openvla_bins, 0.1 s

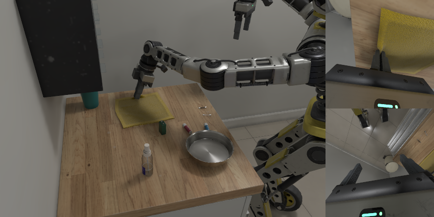R 319 -311 1132, -1 81 58, -53 49 -70, 110. L -106 -55 1162, -34 82 46, 30 55 -77, 4. Camera 1518, 1 -81 -58

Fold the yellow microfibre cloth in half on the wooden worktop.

128 128 128 128 128 128 255 129 123 120 128 128 128 6
